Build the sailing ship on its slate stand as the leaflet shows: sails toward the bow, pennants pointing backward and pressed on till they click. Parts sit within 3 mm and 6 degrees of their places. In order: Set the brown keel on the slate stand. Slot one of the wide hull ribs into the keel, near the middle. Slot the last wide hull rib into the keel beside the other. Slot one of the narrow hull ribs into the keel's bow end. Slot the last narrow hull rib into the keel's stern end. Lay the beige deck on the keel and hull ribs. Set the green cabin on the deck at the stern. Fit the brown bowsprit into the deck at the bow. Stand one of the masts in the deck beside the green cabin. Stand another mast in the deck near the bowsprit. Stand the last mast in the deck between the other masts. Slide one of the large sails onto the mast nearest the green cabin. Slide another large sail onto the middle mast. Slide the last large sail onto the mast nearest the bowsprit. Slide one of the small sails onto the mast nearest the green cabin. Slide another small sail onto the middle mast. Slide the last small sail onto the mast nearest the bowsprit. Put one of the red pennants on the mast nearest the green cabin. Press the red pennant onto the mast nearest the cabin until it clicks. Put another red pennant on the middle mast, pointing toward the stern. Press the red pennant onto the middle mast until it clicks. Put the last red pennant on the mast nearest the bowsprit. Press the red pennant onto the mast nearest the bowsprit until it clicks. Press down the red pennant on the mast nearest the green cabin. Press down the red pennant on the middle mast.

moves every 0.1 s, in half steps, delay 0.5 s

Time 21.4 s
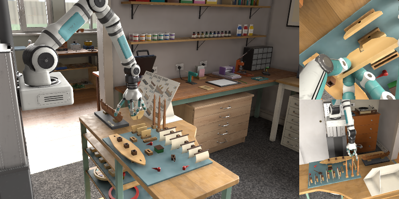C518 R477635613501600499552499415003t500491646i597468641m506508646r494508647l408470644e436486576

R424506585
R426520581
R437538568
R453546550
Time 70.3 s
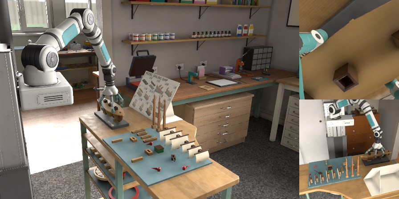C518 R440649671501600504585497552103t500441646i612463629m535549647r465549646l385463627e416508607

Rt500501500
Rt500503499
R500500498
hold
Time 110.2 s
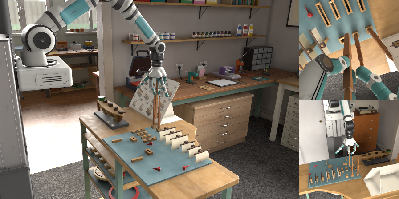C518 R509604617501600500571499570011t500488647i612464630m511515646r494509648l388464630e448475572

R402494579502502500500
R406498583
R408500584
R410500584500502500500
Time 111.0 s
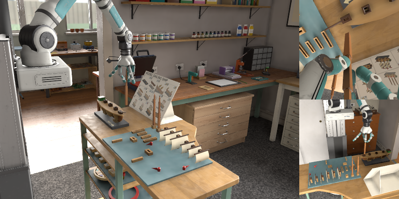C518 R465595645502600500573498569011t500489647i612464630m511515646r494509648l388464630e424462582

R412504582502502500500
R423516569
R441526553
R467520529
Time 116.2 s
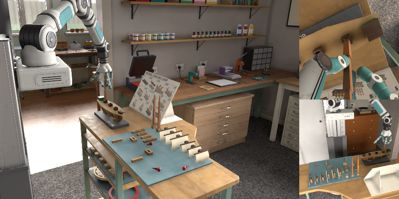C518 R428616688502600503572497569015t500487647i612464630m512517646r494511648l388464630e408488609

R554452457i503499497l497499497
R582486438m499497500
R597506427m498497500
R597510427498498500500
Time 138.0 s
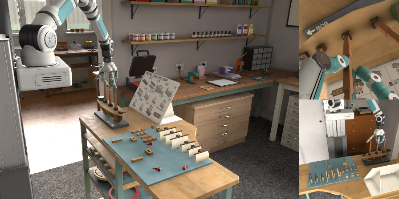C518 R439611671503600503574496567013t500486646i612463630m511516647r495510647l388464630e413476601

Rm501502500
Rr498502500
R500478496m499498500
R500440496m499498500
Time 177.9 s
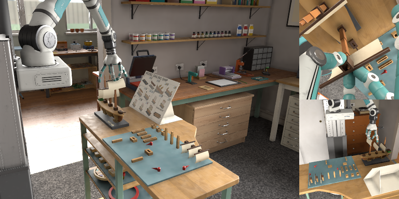C518 R450597652512599497552491415016t500480647i589471645m508511645r492511646l411471645e413462588

hold
hold
R501500494503500506500
R505504494507502513500
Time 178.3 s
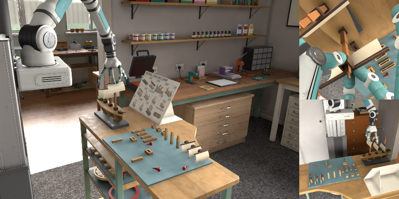C518 R449601652510599497553492415016t500480647i589471645m509511646r492511646l411471645e414464590

R509508493506502517500
R509514495504500516500
R504528496503500510500
R500540498
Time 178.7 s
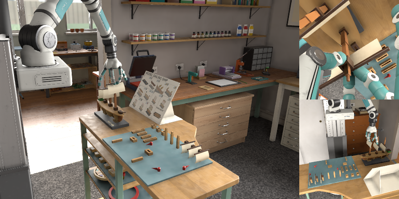C518 R450602652510600498553493415016t500480647i589471645m509511646r492511646l411471645e415464590

R498548498t500517490r499487494
R498548496
R498538496
R498526496
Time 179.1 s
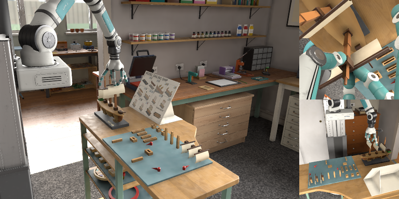C518 R451604651499600501552502415016t500480647i589471645m509511646r492511646l411471645e419466589

R498512498
hold
hold
hold
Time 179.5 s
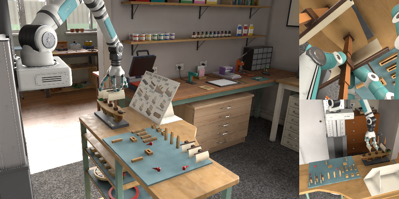C518 R451615651497600502552503415016t500480646i589471645m509511646r492511646l411471645e422473594

Rt500509496m500495498r501494497
Rt500499500m500499500r500499500
Rm501500500r499500500
Rm501501500r499501500
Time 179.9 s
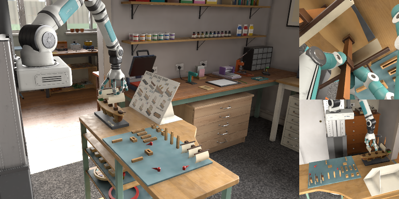C518 R451618652497600502552503415016t500480646i589471645m509511646r492511646l411471645e422474595

Rt500500499
Ri502500499m502502500r498501500l498500499
Rt500496500i504499498m505505500r495505500l496499498
Rt500493500i513496492m506508500r493509500l486496493
Rt500494500i516495490l486495492
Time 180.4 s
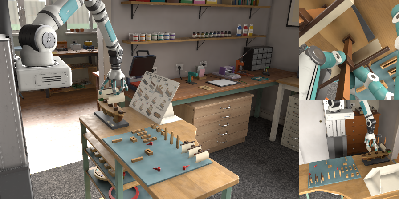C518 R451618652498600502552503415018t500477647i589471645m509512646r492512646l411471645e422474595

Rt500498500i515495489m503505501l484495489
R500476496t500502500i512496491r499502501l489496491
R500440496t500503500l491497493
R498412498i505499496
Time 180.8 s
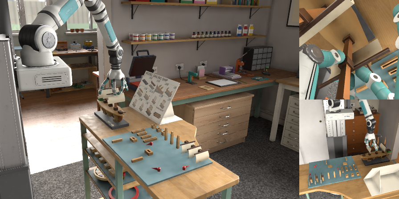C518 R451618652497600502552503415025t500475647i592470644m512515646r489514646l409470643e422474595

R498404498
R500402496i501500499
R502396496
R522424476
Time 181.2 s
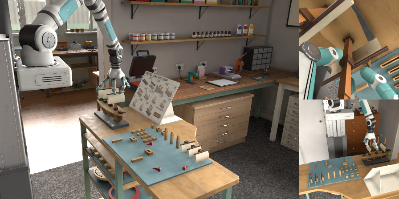C518 R451615651498600502552503415037t500472647i610464632m515521646r484521647l391465632e422473594

R557478445i502499498
R584524420
R593540414i502499498
R591542414498500498500
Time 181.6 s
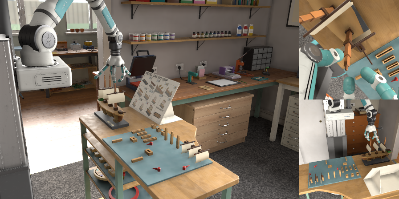C518 R451594651498600503552503415036t500474647i612464630m515521647r485521647l387463629e418462586

R589542414
R587542414
R591542414
R591544414
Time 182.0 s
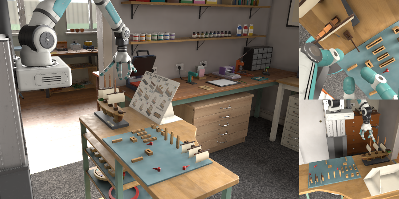C518 R464591640497600502552503415036t500474647i613464629m515521647r485521647l388463630e420458579

R589546414
R588546416498502496500
R586550418
R584552418
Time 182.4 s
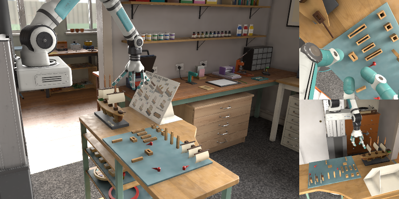C518 R483601622498600502552503415036t500474647i613463629m515521647r485521647l388463630e432462574

R586556420
R586556420
R584558420
R584558420
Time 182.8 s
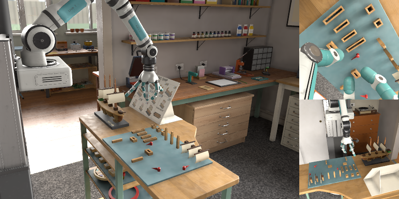C518 R503611604499600501552502414036t500474647i613463629m515521647r485521647l388463630e445470569

R584558420498500498500
R584558422
R584558422
R575562427500500496500
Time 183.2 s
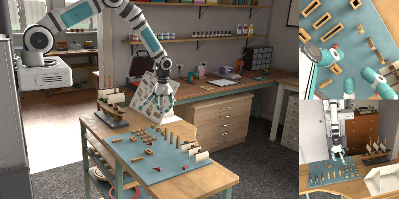C518 R524625586499600501552502414036t500474647i613463629m515521647r485521647l388463630e461485560

R562566440
R540554462
R516526483
hold
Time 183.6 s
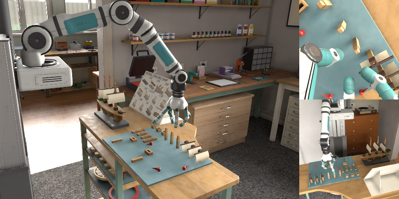C518 R542638569499600500552501414036t500474647i613463629m515521647r485521647l388463630e471504551

hold
hold
R500498500
R500500500
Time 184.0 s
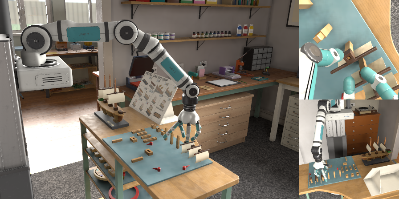C518 R551649560499600501551501414036t500474647i613463629m515521647r485521647l388463630e475518547

R498514500498504500500
R498528500498506500500
R498530500
R500520500
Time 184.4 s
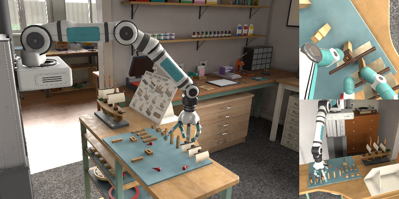C518 R551649560500600501552500414036t500474647i613463629m515521647r485521647l388463630e475519546

hold
R498500500
hold
hold
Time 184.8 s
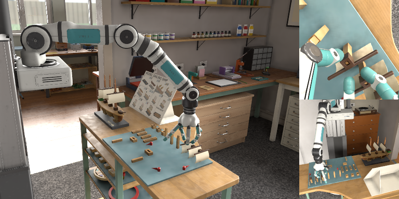C518 R551653560500600500549500413036t500474647i613463629m515521647r485521647l388463630e475522547

R498498498
hold
Rt500503500m498497500r503496500
Rt500505500m497496500r504495500
Rt500505500m497496500
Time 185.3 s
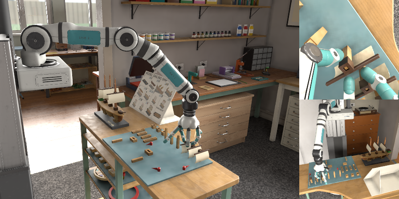C518 R552655560500600500549500413036t500474647i613463629m515521647r485521647l388463630e475525547

Rt500505500m497496500r504495499
Rt500505500m497496500r504495499
Rt500500499m497496500r503495500
Rm496496500r503496500
Rt500499499m496495499r500500499
Rm496495499
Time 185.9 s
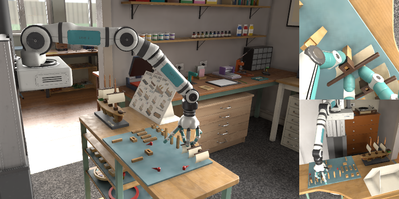C518 R552655560500600500549500413027t500478647i613463629m513517647r488517647l388463630e475525547

Rm499499499r501497499
Rt500507497i498501501m497496497r504493497l501500501
Rt500513494i495501504m495492494r507489495l504501504
Rt500516492i494502505m493489493r508488493l507502506
